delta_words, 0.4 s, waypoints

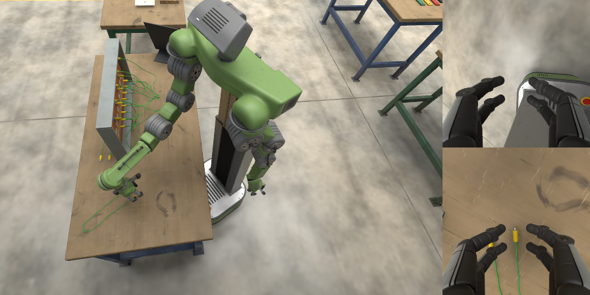R -344 1201 404, 16 98 14, 63 0 -78, 34, tips 18 -25 147, 18 25 146, -18 25 146, -18 -25 147. L 371 1541 558, 29 96 7, -76 27 -59, 40, tips 18 28 147, 18 -28 147, -18 -28 147, -18 28 147. Base. Camera 2112, 7 87 49, 100 -8 0

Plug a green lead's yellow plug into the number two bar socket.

R left 5 down 1 away 2 ccw 1 open 1t500500500i500500500m500500500r500500500 L right 0 open 1t500500500i500500500m500500500r500500500 B500500500
